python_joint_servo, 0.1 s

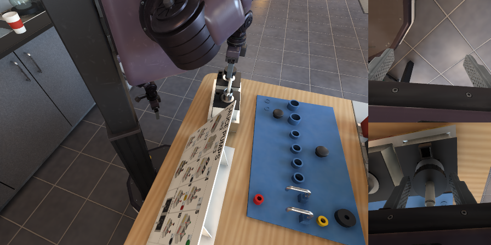R joints 118 -8 -130 105 -42 17 -122, 370 45 961, 0 0 -100, 61 79 0, 60. L joints -38 4 16 68 -15 -31 -3, 60 331 543, 0 0 -100, 0 100 0, 110. Torso joints 810. Base. Camera -48 -532 1478, 20 59 -78, 93 -36 -3
right.servo_j([2.066, -0.135, -2.264, 1.837, -0.729, 0.296, -2.128])
right.gripper.move(0.060)
left.servo_j([-0.666, 0.062, 0.280, 1.191, -0.256, -0.540, -0.052])
left.gripper.move(0.110)
torso.move(0.810)
base.move(0.000, 0.000, 0.000)

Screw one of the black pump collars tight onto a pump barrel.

right.servo_j([2.066, -0.135, -2.264, 1.837, -0.730, 0.296, -2.127])
right.gripper.move(0.042)
